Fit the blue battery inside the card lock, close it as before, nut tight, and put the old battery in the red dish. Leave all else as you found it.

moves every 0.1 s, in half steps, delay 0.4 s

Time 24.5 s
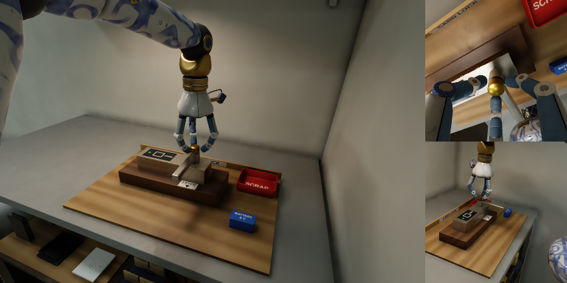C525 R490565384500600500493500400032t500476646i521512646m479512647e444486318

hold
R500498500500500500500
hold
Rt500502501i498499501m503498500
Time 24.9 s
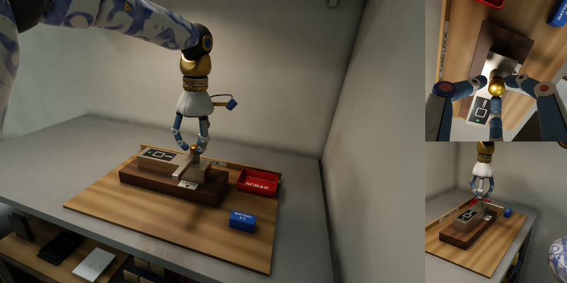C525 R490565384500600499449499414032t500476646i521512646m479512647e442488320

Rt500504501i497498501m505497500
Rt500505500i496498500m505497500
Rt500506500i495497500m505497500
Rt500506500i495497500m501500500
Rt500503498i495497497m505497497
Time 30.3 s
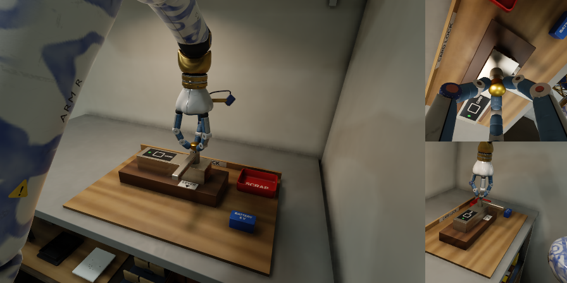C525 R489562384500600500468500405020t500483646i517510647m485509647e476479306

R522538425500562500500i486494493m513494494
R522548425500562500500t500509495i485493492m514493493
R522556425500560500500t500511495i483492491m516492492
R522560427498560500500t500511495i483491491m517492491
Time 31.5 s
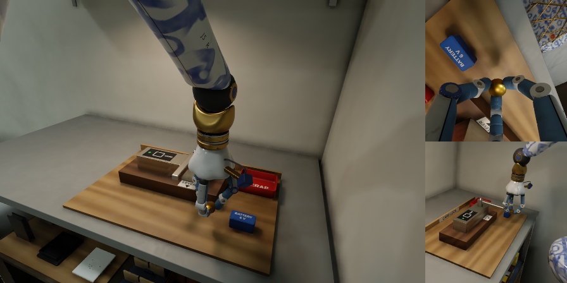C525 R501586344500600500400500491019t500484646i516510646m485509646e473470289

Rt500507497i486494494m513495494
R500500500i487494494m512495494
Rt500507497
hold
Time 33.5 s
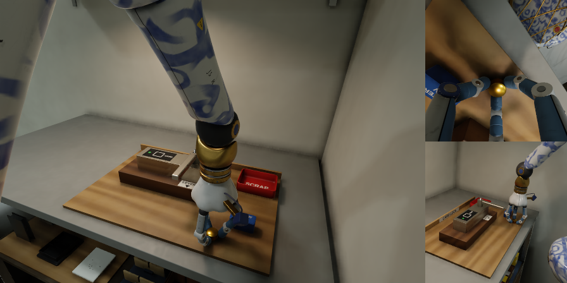C525 R503596341500600500400500501024t500481646i518511647m483510647e475472294

R488414540500522500500t500495500
R481414562500534502500
R477422579498544502500m499501500
R473432590498550500500
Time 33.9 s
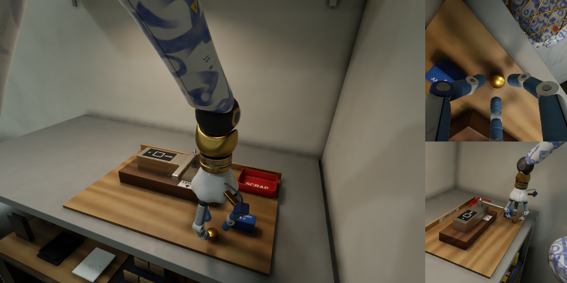C525 R502584344501600500400501507045t500470647i526515647m474515647e471470289

R472442594500552500500
R473452596502554500500
R472464594502554502500
R476480583500546502500
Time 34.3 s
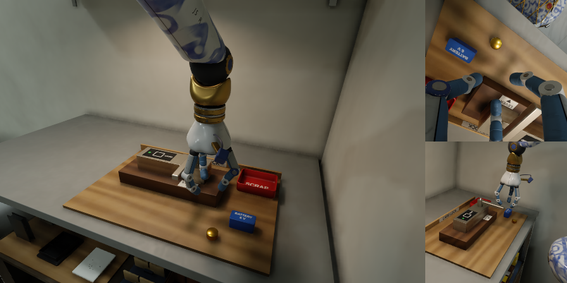C525 R496567361501600499408501539047t500469646i527516647m473516647e468470292

R482496566500536500500
R489510541502524500500
R492516520502512500500
R497510507
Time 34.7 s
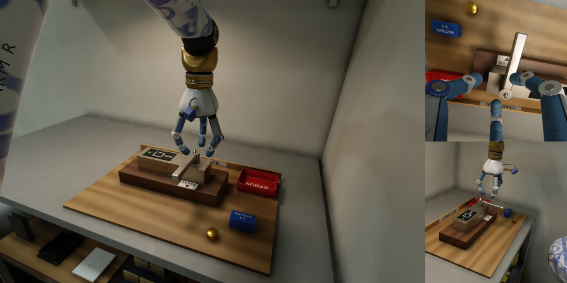C525 R491560378500600499426500568047t500469646i527516647m472516647e468476304

hold
hold
hold
R500522500t500502500i497498500m503498500
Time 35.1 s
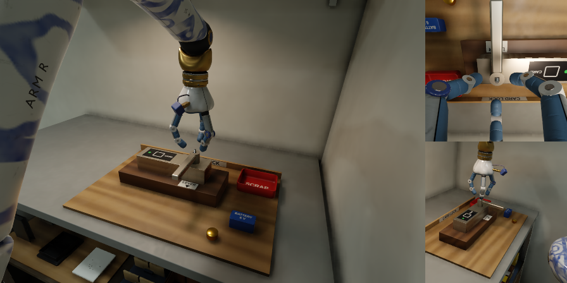C525 R490563384501600500435501576047t500469646i527516647m472516647e467479309

R498542498t500504500i495497500m504497500
R498540498t500504500i495497500m504497500
R500526498t500504500i495497500m505498500
R500514500t500504500i495497500m505498500
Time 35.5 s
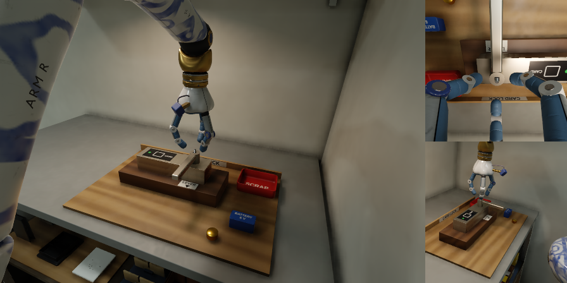C525 R490565384500600500435500576046t500469646i526515647m473516647e467479309

R500504500t500504500i495497500m505498500
Rt500504501i495497500m504497500
Rt500504501i495497500m504497500
Rt500505500i499499499m505497500
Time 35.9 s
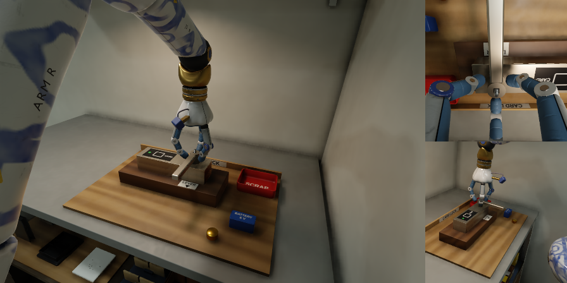C525 R489571384500600500435500576033t500474646i520512647m479513647e468480311

Rt500506500i500500499m505497500
Rt500505498i492496496m506497497
Rt500512494i482490491m514492491
Rt500517491i475486486m521487486
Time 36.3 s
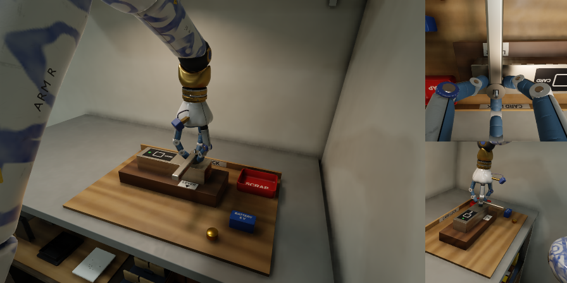C525 R489571384500600500435500576024t500480647i518510647m483510647e468480311

Rm521488487
Ri477487487
hold
R500496500
R500484500
R500468500
R502460500t500517491i476487485m522488486
R502458500t500520490i473485483m525487484
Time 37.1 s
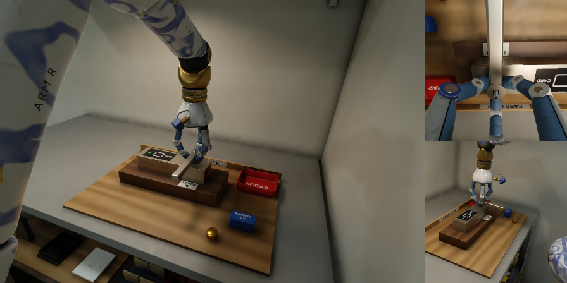C525 R489571384500600500435500576021t500481647i516509647m484509646e468480311

R502452498500502500500t500522488i471484480m527485481
R500450492500508500500t500523487i470483479m528484480
R498464480500528498500t500517491i476487485m522488486
R496486464499548496500t500518490i475486484m523487485
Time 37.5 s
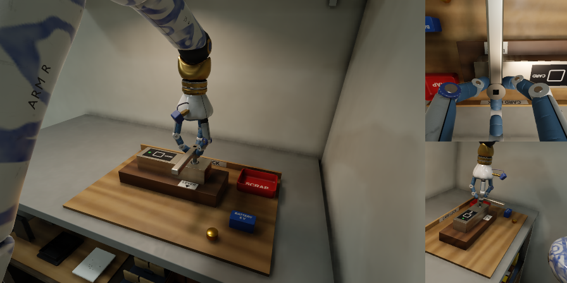C525 R489563384500600500435500576021t500481647i516509647m484509646e467479309

R497512451499566494500t500520489i472484481m526486483
R498532445499576494500t500523487i470483478m528485480
R497544443501578494500
R497550441501576494500i470483479
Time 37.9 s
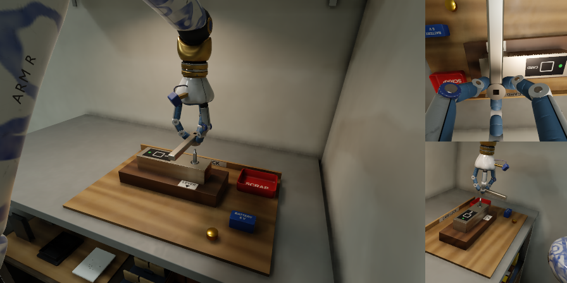C525 R489556381502600500447501585021t500482646i516509647m484509646e465475303

R497554443502576491500
R498558445502574491500
R496560446505572493500
R497562449505570493500
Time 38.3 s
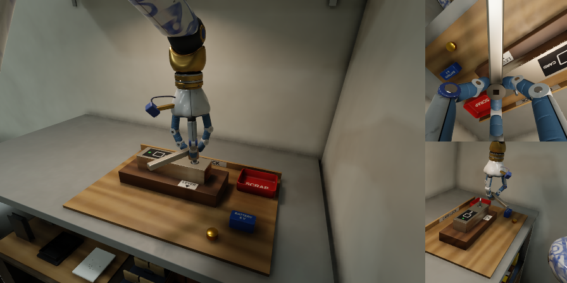C525 R489565367506600498508502600020t500482646i516509647m485509646e461471297

R497558458505558493500
R497552468503544495500
R500546482502526498500
R501544494
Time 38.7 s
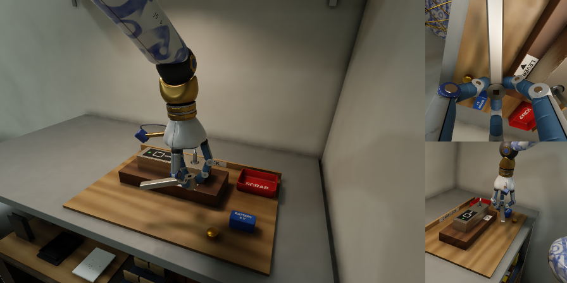C525 R488577356511599496554497584020t500482646i516509647m485509646e458470295

R500532500
R500518500
R500508498
hold
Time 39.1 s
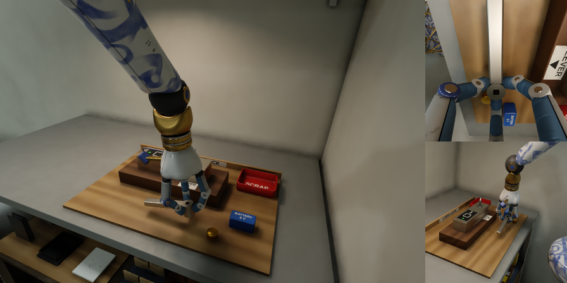C525 R488589350513599495575493566020t500482646i516509647m485509646e457472299

hold
hold
R500502500t500511495i484491491m515492492
Rt500501500i499500500m501500500
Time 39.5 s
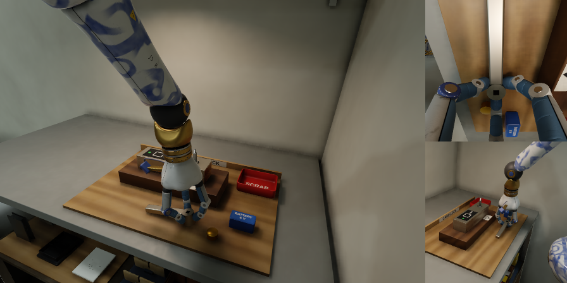C525 R488593350513599495575494566020t500482646i515509647m484509646e457473301

Rt500499500i501500500m499500500
Rt500498500i501500500m499500500
R500500502t500498499i501500499m499500499
R500494502t500498499i502501499m499501499
R500474500t500491500i509505500m493504500
R498452502t500487500i512507500m488507500
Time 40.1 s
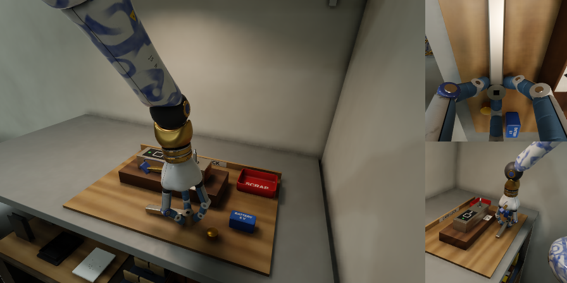C525 R488593350513599495575494566025t500480647i517511647m482510647e457473301

R495424513500494502500t500483501i515508500m485509501
R491402531498488502500t500483500i515508499m484509500
R484398555499480504500t500483500i516509500m484509500
R477406579500472508500t500483500i516509500m484509500
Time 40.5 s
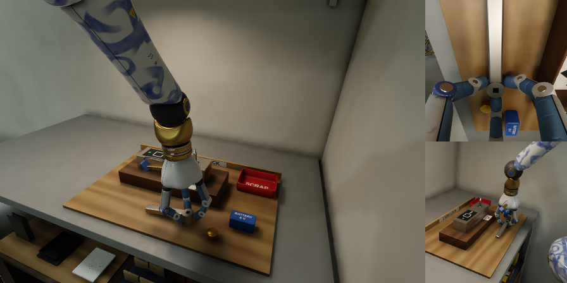C525 R488589350513599495575493566036t500473646i522513647m478513646e457471297

R473424596500466510500t500482500i516509500m484509500
R469448608501462512500t500482500i516509500m484509500
R468482612501462512500t500484500i515509500m485509500
R469514608502462510500
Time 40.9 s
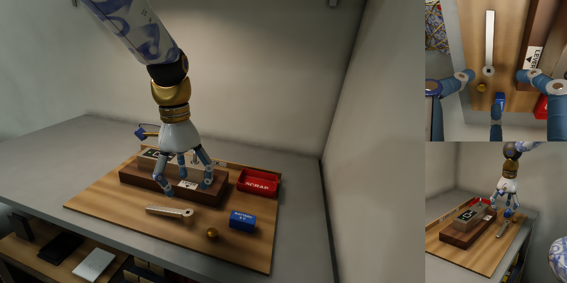C525 R485569360511599497567495574079t500452646i541523647m459524647e457470293

R475544581504470507500
R485562551503482505500
R493556524e497524531
R498540511502496502500
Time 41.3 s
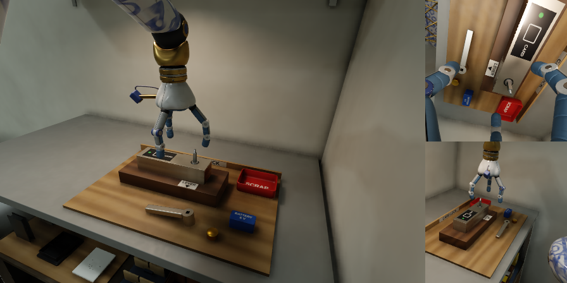C525 R478560383503600498544500590124t500429647i560535647m440535647e458478309

R498520502
hold
hold
hold
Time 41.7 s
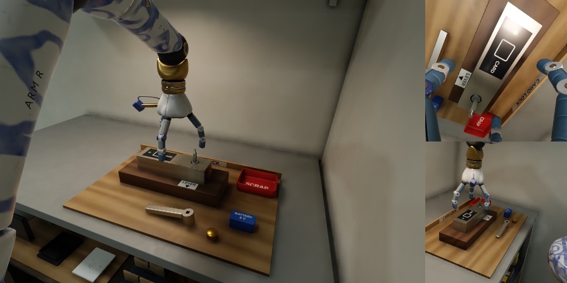C525 R475571393500600499533501594130t500427647i563536647m437537647e458484317

R500520500t500507500i496498500m504498500
R500540498t500513500i491495500m508495500
R500540498500502500500i491495500m509495500
R500528498t500507500i491495500m509495500
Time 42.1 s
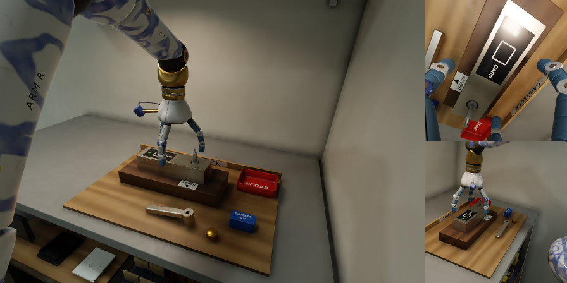C525 R475573393500600500532500595130t500427647i563536647m437537647e458484317

R500514500t500504500i491495500m509495500
Rt500504500i491494500m509495500
Rt500505500i491494500m509494500
Rt500507500i490494500m509494500
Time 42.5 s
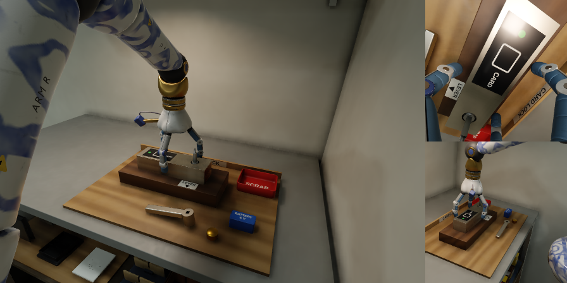C525 R475580392500600500533500594107t500440647i553531647m447531647e458486319

Rt500508500i490495500m510494500
Rt500508500i496498500m509495500
Rt500508500i495497500m505497500
Rt500501500i497498499m503498499
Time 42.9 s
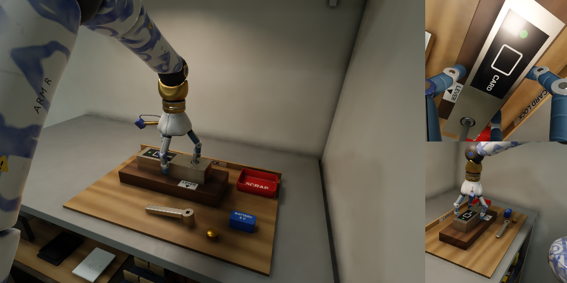C525 R475581392500600500533500594082t500447647i540523647m459523647e458486319

Rt500506499i490494498m508494498
Rt500512498i485491496m515490495
Rt500515497i486490495m515489495
Rt500519497i488489496m513488496
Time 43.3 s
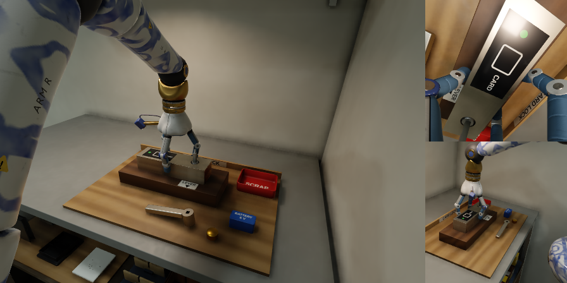C525 R475581392500600500533500594073t500451647i536521647m464522647e458486319

Ri493489497m507488497
Rt500517498i495488498m505487498
R500496500i496487498m504487498
R500478500
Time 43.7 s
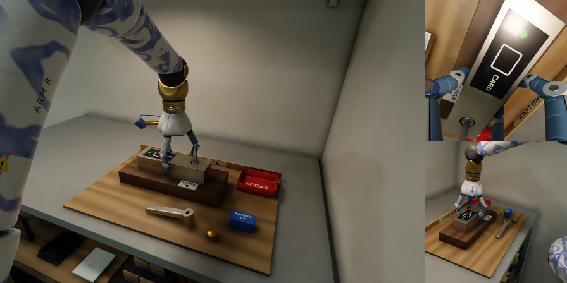C525 R475581392500600500533500594060t500451646i526520645m474520645e458486319

R500456498t500518497i496487497m503486497
R500434498
R500420500i497487497m502486497
R500414500i498487498
R497418497
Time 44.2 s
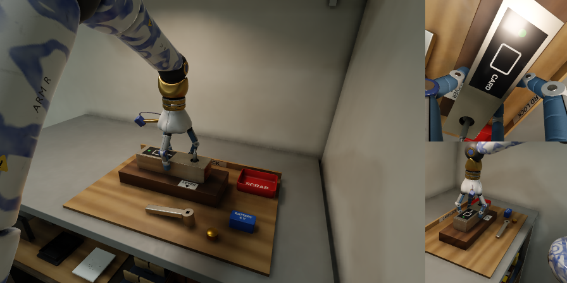C525 R475577392500600500533500594060t500450647i526518645m474519645e458485318

R481434490i500487498m501487498
R461458480
R434492470
R413524458
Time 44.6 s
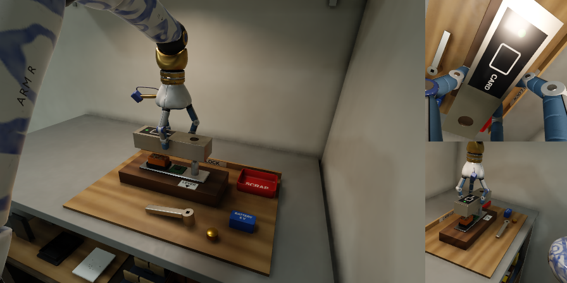C525 R475559392500600500533500594060t500449647i526517645m473518645e458481313

R403548454
R405564454500498500500
R410576457
R417582461
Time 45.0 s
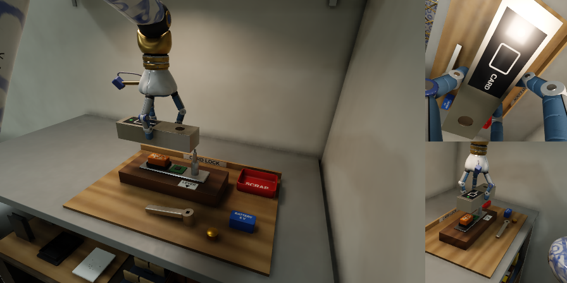C525 R461556386500600501533499594061t500449647i527517645m473518645e453476306

R433586468
R449584475
R470570484
R486552493
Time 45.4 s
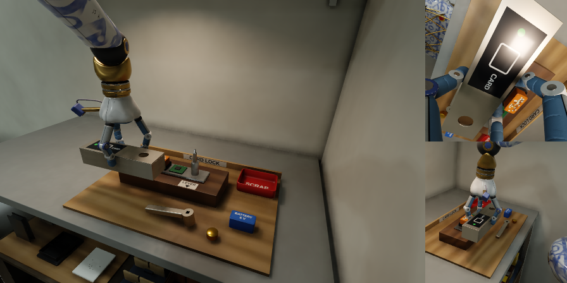C525 R439576375501600501532499595061t500449647i527517645m473517645e447474303

R498532498
R500516500
R500506500
hold
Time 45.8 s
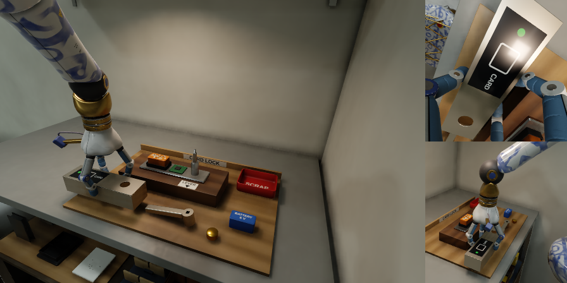C525 R434589372501600501532499595061t500449647i527517645m473517645e443478307

R500500500
hold
Rt500515498i497495499m503494499
R500502500t500505500i500497500m500497500
Rt500499500i501500500m499500500
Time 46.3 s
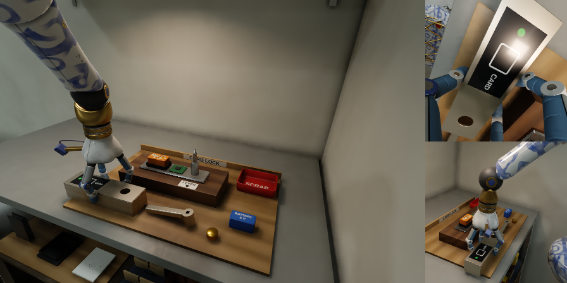C525 R434591372500600500532500595061t500449647i526517646m473518646e443478309

R500502500t500498500i502500500
Rt500498500i503500500m498500500
R500500500t500498500i503500500m497501500
R500494500t500495500i507503500m492503500
R500474500t500490500i517509501m482508501
R502454500i518509501m482509501
R504440501500494500500t500496500
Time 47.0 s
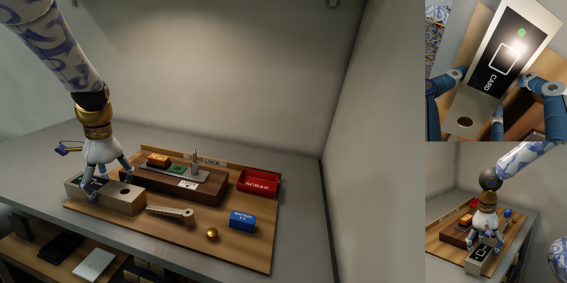C525 R434592372500600500532500595065t500446647i528519646m472519646e443479309

R512434506500486500500t500501500i507503500m494503500
R528446516500462500500t500504500
R545462527500438498500t500505500
R555476535498422498500t500505500
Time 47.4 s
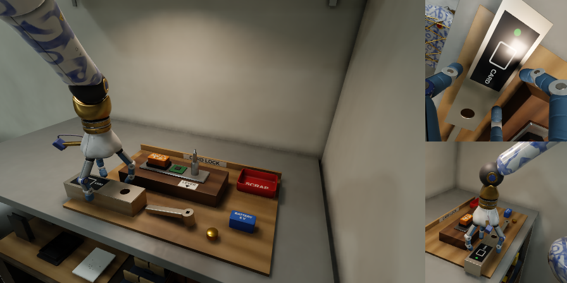C525 R434585372500600501532499595096t500436647i545527647m455527647e444476304

R559484536498416500500
R562490537500414500500
R562492537500414498500
R560498538500414498500
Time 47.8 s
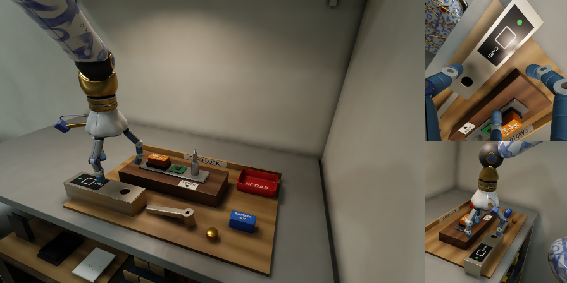C525 R441574377500600501497499600099t500441647i549528647m452528647e449475305

R557502536500418500500m499500500
R550504530502432500500
R538506522502446500500
R524508515500464500500
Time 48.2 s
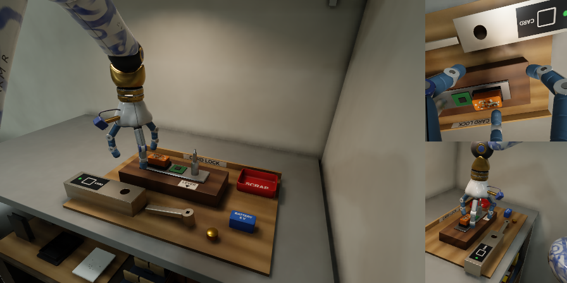C525 R454572385500600500436500577098t500443647i549528647m451528647e457479311

R514508509500480500500
R505506503
R500500500502498498500
R500500500
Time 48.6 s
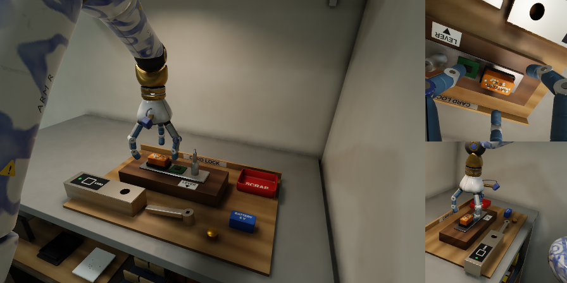C525 R464573391500600500408500539098t500443647i549528647m451528647e463483315

R500500500500500500500
hold
R500502500t500503500i498499500m502499500
R500514500t500508500i493496500m507496500
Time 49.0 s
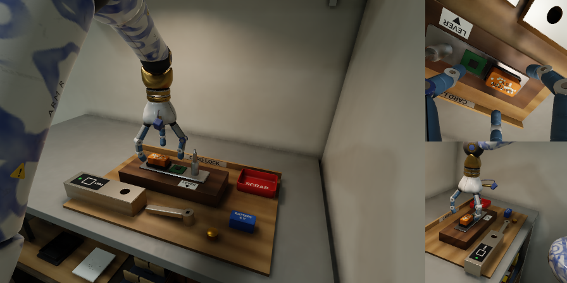C525 R465574392500600500405500533098t500443647i549528647m451528647e464483316

R500528500500498500500t500511500i490494500m510494500
R500528500t500509500i490494500m510494500
R500520500t500509500i490494500m510494500
R500510500t500511500i490494500m510494500
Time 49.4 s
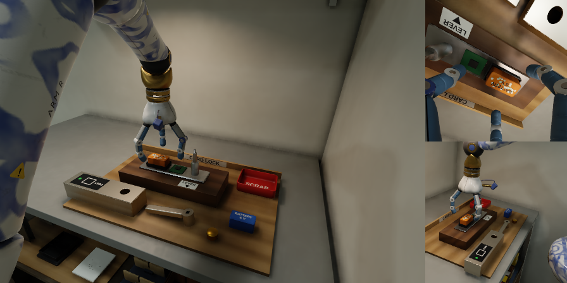C525 R465575392500600500406500533095t500445647i548528647m452528647e464484316

Rt500512500i489494500m511494500
Rt500512500i489494500m511494500
Rt500513500i489494500m511494500
Rt500512500i489493500m511493500
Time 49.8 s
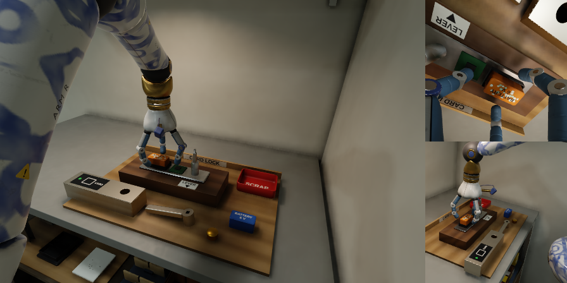C525 R465580392500600500405500532068t500457647i536521647m464521647e464485317

Rt500502499i497498499m503498499
Rt500503498i494496497m506497497
Rt500507496i489494494m511495494
Rt500510496i486492493m514493493
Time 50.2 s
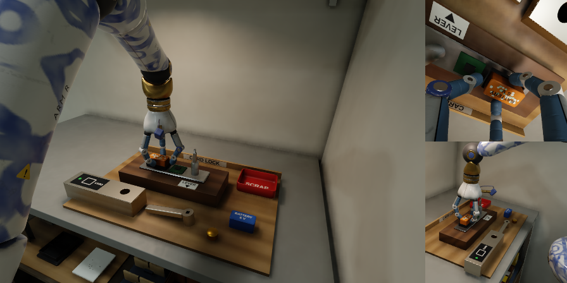C525 R465580392500600500405500532037t500474647i523513647m477513647e464485317

Rt500508497i487493494m513493494
hold
Ri487494494
hold
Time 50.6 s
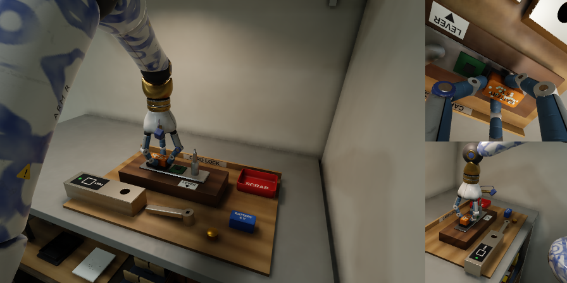C525 R465580392500600500405500532029t500478645i520511646m480511646e464485317

hold
R502482500
R502460500
R506432499
R516412498
R546410496
R578426492
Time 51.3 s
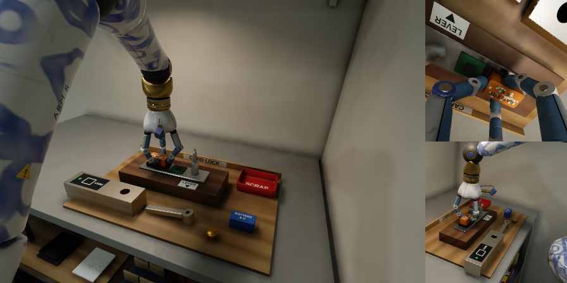C525 R465578392500600500405500532029t500478645i520511646m480510646e464484316

R607458492m513495495
R623490491
R627516490
R625532490
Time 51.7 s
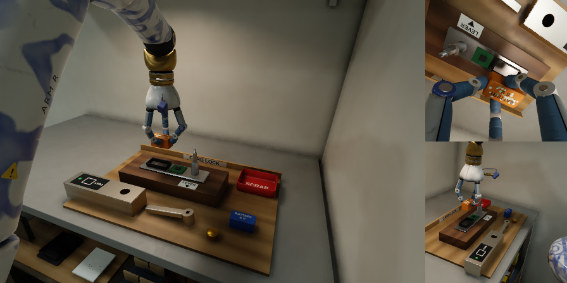C525 R473560392500600500405500532029t500478645i520511646m480510646e467481312

R623544491
R619554491
R613560491
R603564493
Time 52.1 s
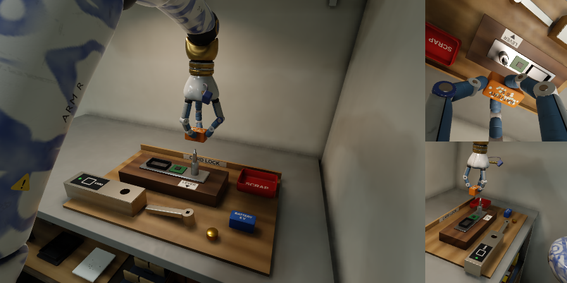C525 R499559390499600500405500532029t500478645i520511646m480510646e478485313

R583560494i486495494
R558552495
R533538499
R516524500
